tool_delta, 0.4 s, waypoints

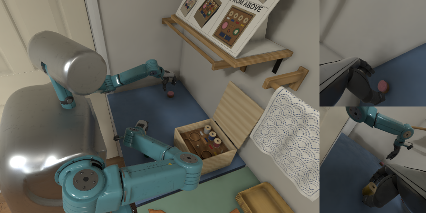R -79 780 656, 7 96 27, 25 -28 93, 42, tips 15 18 124, 21 74 125, 4 77 125. L 71 699 975, 10 99 10, -71 14 -69, 61, tips 15 -9 124, 21 -85 125, 4 -85 125. Base. Camera 807, 1 67 75, 100 -2 0

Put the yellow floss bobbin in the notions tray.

R500500500500500500488t500506499i500495500m500496499 L500500500500500501501t500500500i500501500m500501500 B500500500
